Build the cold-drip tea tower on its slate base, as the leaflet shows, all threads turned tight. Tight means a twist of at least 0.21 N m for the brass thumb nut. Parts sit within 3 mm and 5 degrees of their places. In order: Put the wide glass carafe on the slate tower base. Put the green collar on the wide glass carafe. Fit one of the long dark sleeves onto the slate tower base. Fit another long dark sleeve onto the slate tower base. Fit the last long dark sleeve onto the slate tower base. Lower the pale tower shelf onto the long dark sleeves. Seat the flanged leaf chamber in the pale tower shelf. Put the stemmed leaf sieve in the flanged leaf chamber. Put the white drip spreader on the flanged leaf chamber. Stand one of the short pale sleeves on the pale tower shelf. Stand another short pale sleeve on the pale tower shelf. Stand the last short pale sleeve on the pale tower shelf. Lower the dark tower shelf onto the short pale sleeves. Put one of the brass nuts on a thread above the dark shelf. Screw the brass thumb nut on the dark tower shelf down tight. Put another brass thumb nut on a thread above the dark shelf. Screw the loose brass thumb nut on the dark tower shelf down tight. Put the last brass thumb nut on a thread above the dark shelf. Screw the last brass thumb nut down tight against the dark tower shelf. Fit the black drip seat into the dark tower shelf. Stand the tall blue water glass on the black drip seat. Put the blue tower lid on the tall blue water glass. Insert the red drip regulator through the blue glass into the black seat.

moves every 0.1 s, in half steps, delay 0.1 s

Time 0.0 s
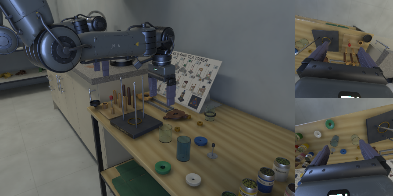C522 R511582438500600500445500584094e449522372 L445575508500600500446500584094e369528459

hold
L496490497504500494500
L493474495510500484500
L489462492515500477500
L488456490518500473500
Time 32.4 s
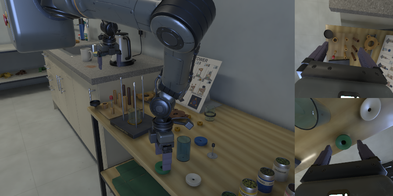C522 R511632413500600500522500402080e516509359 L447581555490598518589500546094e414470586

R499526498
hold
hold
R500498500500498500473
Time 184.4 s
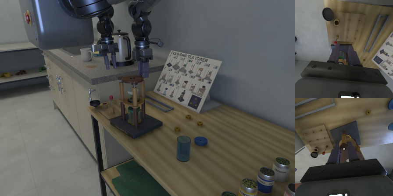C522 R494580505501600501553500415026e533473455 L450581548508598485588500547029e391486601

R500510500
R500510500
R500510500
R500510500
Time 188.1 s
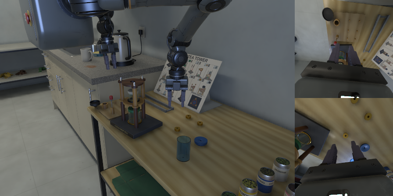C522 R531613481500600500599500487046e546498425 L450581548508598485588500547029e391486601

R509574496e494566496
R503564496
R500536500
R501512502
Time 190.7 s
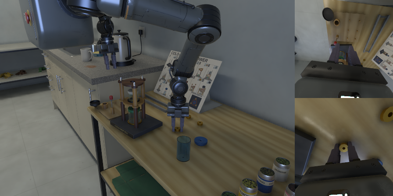C522 R532639481500600500599500487027e542517428 L450581548508598485588500547029e391485601

R500476500
R498452501
R495432504
R489422505500498500500
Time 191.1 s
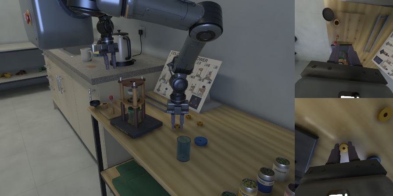C522 R532632481500600500599500487026e544512426 L450581548508598485588500547029e391485601

R481416511500492500500e510442502
R472414516498484501500e506442513
R462414523498476501500
R456418528498472501500
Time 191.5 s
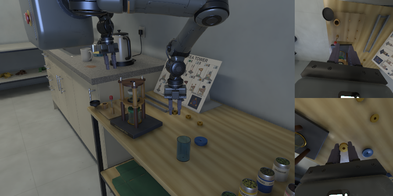C522 R528616483501600500600499494026e546502426 L450581548508598485588500547029e391486601

R449420532498470501500
R445422533500470500500
R445422533500470500500
R445422533498470501500
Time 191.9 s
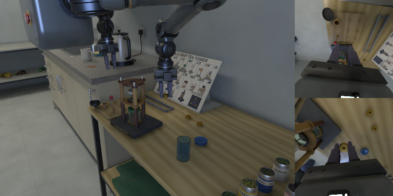C522 R515595491501600500598499519026e544489434 L450581548508598485588500547029e391486601

R443422534498470501500
R443424534500470500500
R445424533500470500500e473440544
R447428532500470500500e464422544
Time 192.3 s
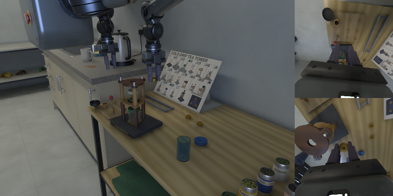C522 R503578498501600500591499541026e539478444 L450581548508598485588500547029e391485601

R452452530500472500500e465440542
R459480525498476501500
R472510516499486503500
R488532508
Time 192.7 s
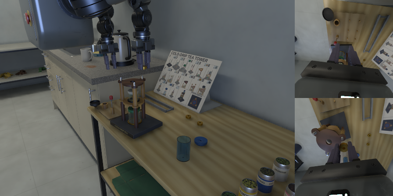C522 R493570504501600499581500558026e534471452 L450581548508598485588500547029e391486601

R498530501
R502516499
R502510499
R501508502
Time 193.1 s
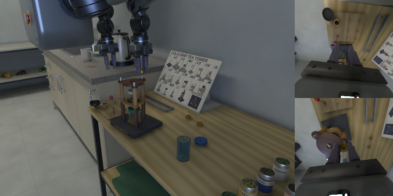C522 R492575504500600499581500558026e534474453 L450581548508598485588500547029e391486601

hold
R500500500
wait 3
R500502500
R502504499502500499500
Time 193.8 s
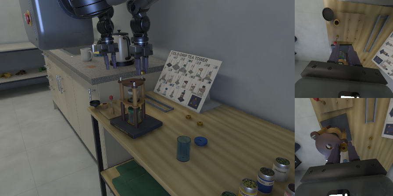C522 R492576505500600500581500558026e534474453 L450581548508598485588500547029e391486601

R504508498
R501510497
R500510500
R500508500
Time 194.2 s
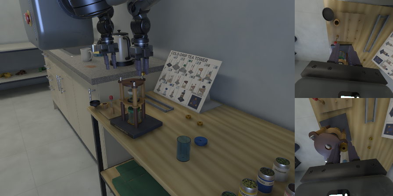C522 R493578504500600500581499558026e534476453 L450581548508598485588500547029e391486601

R502508499
R502510499
R500510500
R500510500
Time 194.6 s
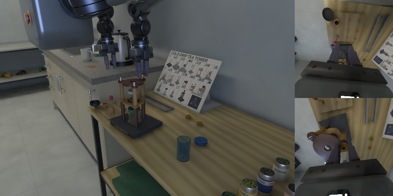C522 R493580504500600500581499558027e534477454 L450581548508598485588500547029e391486601

R500506500
R500500500
hold
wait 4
R500500500500542500500
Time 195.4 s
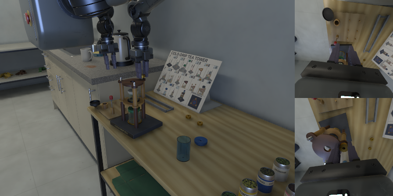C522 R493580504500600500581499558026e534477454 L450581548508598485588500547029e391486601

R500500500500586500500
R500500500500602500500
R500500500500602500500
R500500500500602500500e500494500
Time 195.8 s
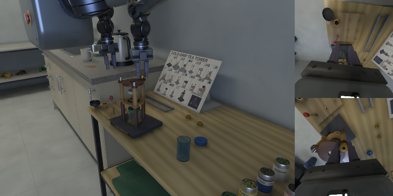C522 R493580504501600500600499501026e536482453 L450581548508598485588500547029e391486601

R500500500500602500500e498488501
R502500499500602500500
R502500499502604499500e498494501
R502500499502602499500
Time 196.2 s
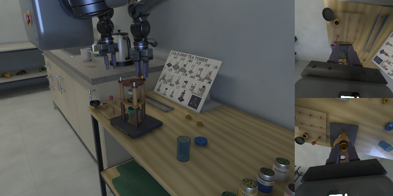C522 R493580504500600500572500430026e536481453 L450581548508598485588500547029e391486601

R502500499500602500500e505504496
R502498499501602502500e499498498
R502498499501602502500e499492498
R502498499500604500500
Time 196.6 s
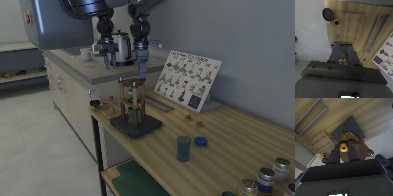C522 R493580504500600500512500401027e536481453 L450581548508598485588500547029e391486601

R502498499500604500500e500500500
R502498499500602500500e496488502
R502498499500602500500
R502498499500602500500e505506496
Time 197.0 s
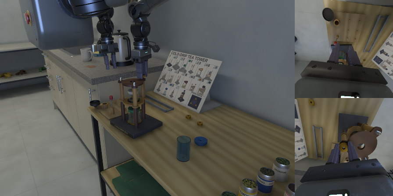C522 R493580504500600500431501428026e536482453 L450581548508598485588500547029e391486601

R502498499500602500500e498490501
R501498497500602500500
R501498497500600500500e505508496
R501498497500590500500
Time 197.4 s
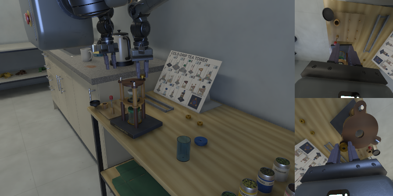C522 R493581504501600500401501487026e536482453 L450581548508598485588500547029e391486601

R501498497500574500510
R501498497500546500507
hold
hold
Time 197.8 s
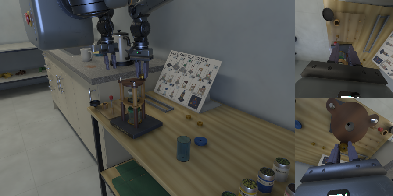C522 R493581504501600500409501541026e537485453 L450581548508598485588500547029e391486601

R501498497500500500500
hold
hold
hold
hold
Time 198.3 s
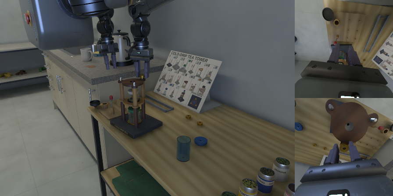C522 R493580504501600500409501542033e537485452 L450581548508598485588500547029e391486601

R500500500500452500500
R500500500500406500500e492476506
R498500501500392500500
R500500500500392500500
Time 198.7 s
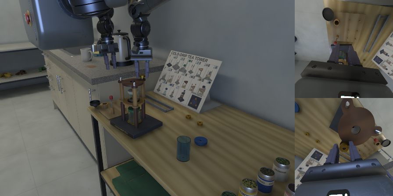C522 R493580504501600501401501488033e536481453 L450581548508598485588500547029e391486601

R500500500498390501500e492476506
R500500500499390498500
R501500502500390500500
R500500500500390500500e489474505
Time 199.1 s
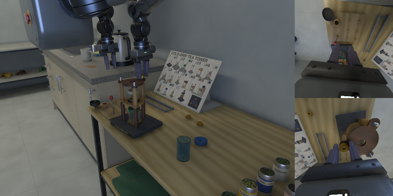C522 R493580504501600500434501425033e534477454 L450581548508598485588500547029e391486601

R500500500500390500500
R500500500500390500500
R500500500500392500500e485472510
R500498500500392500500
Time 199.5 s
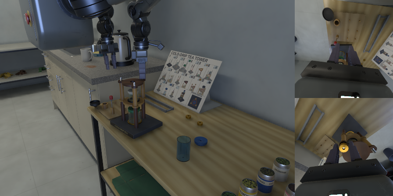C522 R493581504500600500512500401033e532472455 L450581548508598485588500547029e391486601

R500500500500390500500
R500500500500390500500
R500498500500390500500e480470510
R499500498500390500500
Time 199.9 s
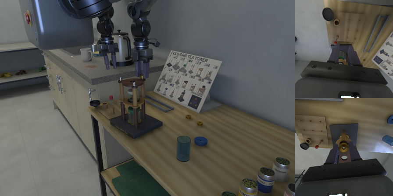C522 R493580504500600500587500451033e528464458 L450581548508598485588500547029e391486601

R500500500502390499500
R500500500500390500500e480474510
R500500500499392498500
R501500502500392500500
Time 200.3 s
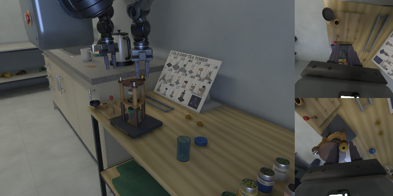C522 R493580504501600500597500522033e525460459 L450581548508598485588500547029e391485601

R500500500500390500500e476474510
R500498500500390500500
R500500500500390500500
R502500499500392500500
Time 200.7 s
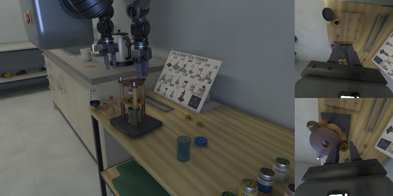C522 R493580504501600500549499587033e519454462 L450581548508598485588500547029e391486601

R500500500500390500500e490492503
R500500500500392500500
R500500500500406500500
R500500500499426498489
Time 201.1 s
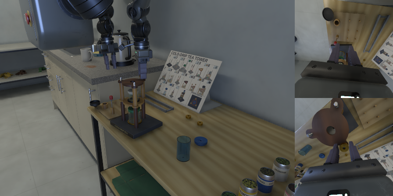C522 R493580504500600501463499593033e515451463 L450581548508598485588500547029e391486601

R500500500499456498500
R500498500500484500500
hold
hold
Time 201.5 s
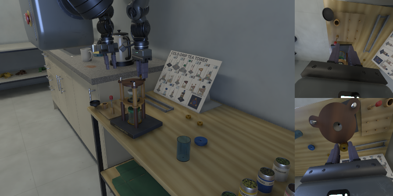C522 R493580504501600501445500583027e513450464 L450581548508598485588500547029e391486601

hold
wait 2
R499500498500546500500
R499500498500592500500
R499500498501608502500
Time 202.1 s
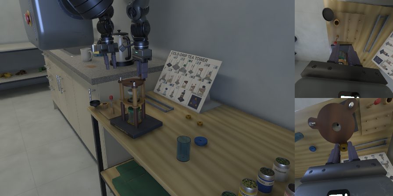C522 R493580504501600501457500590027e514450463 L450581548508598485588500547029e391486601

R500500500501610502500
R500500500501610502500e524522490
R500500500500610500500
R500500500500610500500
